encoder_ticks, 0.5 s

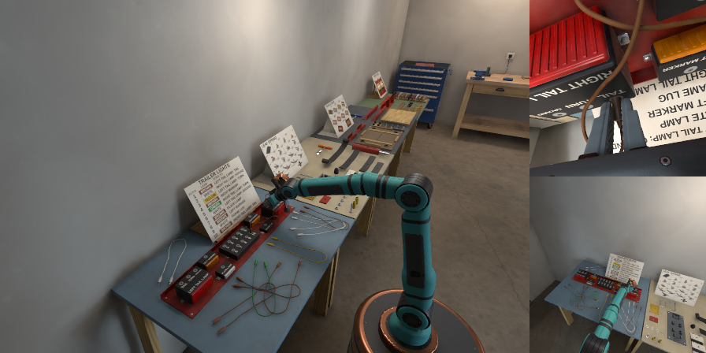R joints 36 8 104 -12 23 16, 712 -490 906, 53 -48 -69, 68 73 1, 11. Base. Camera 760 895 1859, -3 -87 -49, -100 4 -1
2454,2136,3228,1915,2309,2233,11,0,0,2048

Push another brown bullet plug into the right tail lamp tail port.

2454,2133,3228,1917,2314,2232,26,0,0,2048
